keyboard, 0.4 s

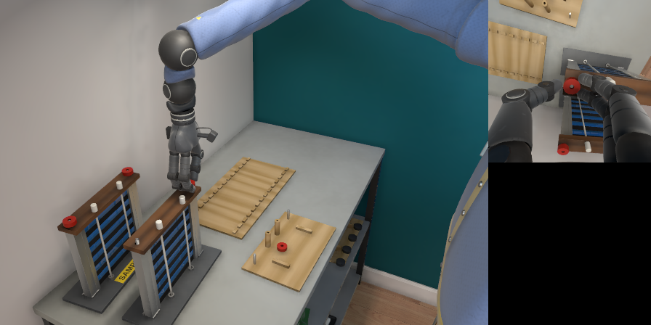R -159 633 959, 1 100 0, -31 0 -95, 27, tips 0 -25 175, 15 25 177, -15 25 177. Base. Camera 907, -1 52 86, 100 2 0

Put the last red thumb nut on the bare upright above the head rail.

> d3 r41 q8 z6 thumb 0 -11 4 index 0 8 3 middle 0 7 3
